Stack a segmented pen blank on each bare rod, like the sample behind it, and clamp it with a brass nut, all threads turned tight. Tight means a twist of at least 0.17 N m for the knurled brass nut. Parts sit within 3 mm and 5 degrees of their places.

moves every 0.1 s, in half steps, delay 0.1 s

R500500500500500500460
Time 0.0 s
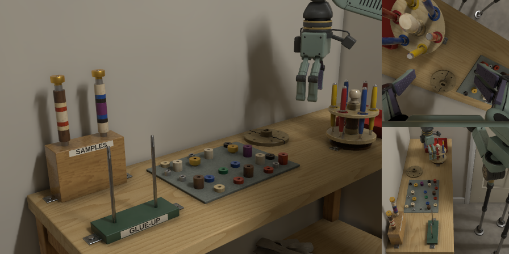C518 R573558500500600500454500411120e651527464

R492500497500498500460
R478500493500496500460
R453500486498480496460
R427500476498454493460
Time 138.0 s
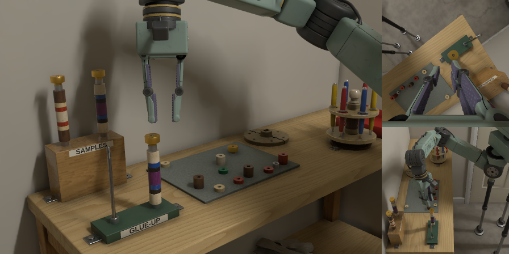C518 R493549430500598482400499499026e574514474

R547578547520504498500
R542586543521504499500
R534584534518504499500e537516514
R527578527513504500500e530516511
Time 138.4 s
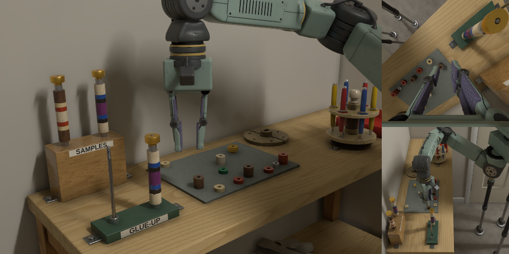C518 R501565438500600495400500502026e582517477

R518560516507502498500e517514508
R507538508
R500518503
R500506500
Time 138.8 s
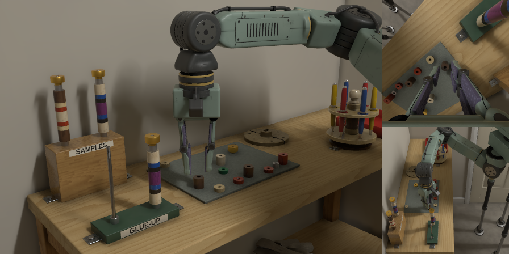C518 R504576442500600500400500503026e586521480

hold
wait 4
R500508500
R502516501
R502518501
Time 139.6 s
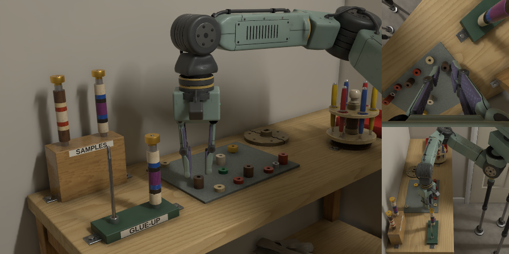C518 R504577442500600500400500503026e586521480

R500516500
R500510500
R500504500
hold
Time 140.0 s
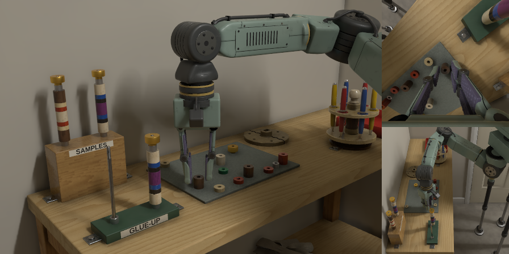C518 R504580442500600500400500503026e586523480

R500500500500500500474
hold
hold
hold
hold
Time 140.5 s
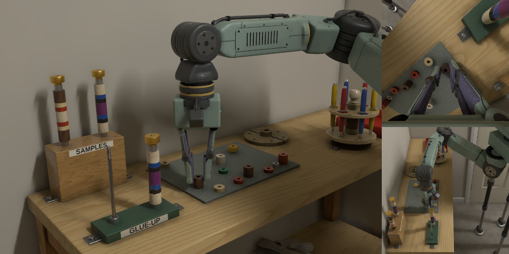C518 R504580442500600500400500503019e586523480

hold
hold
hold
R500486500
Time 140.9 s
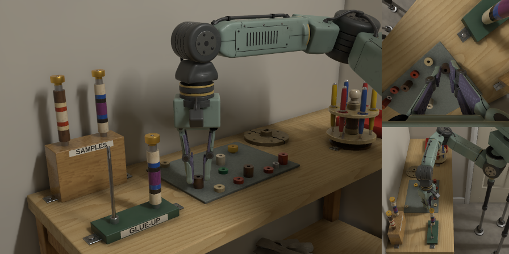C518 R504580442500600500400500503018e586523480

R500466500
R498438499
R495416493e495458483
R482404481e479448475
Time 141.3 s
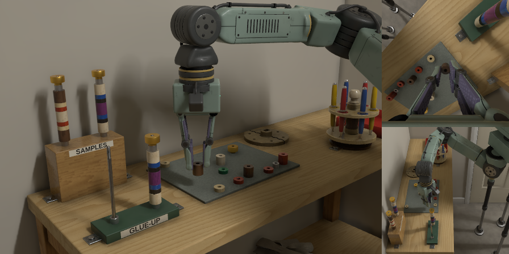C518 R504571442500600500400500503018e586520479

R468404467
R455410454e437472470
R447420448e422488469
R439434439
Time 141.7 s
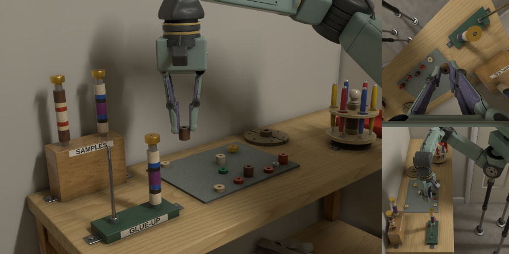C518 R497550434500600500400500503018e578511473

R435450434
R429466426
R424484425
R424496425500500503500e423490439
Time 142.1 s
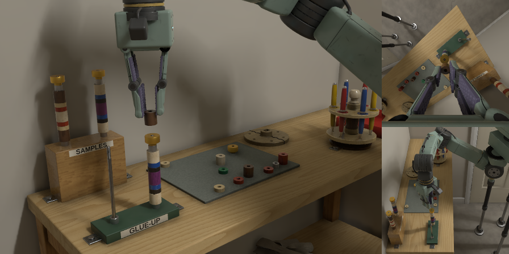C518 R483541419501600500400501503018e560507463

R432502431e435494444
R450508450e453500460
R471516472
R487518490
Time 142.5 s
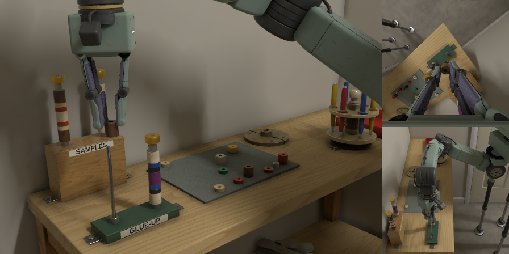C518 R470542405500600500400500503018e544506450

R497514498
hold
hold
hold
R500504503
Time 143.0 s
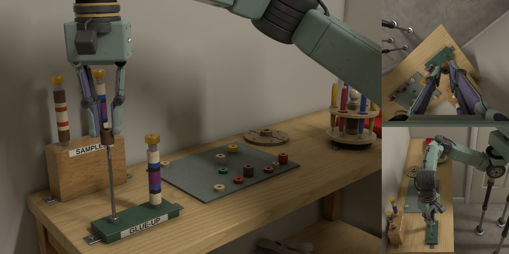C518 R469543405500600500400500503018e544507450

R500506503
R499510502
R500516500
R500534500
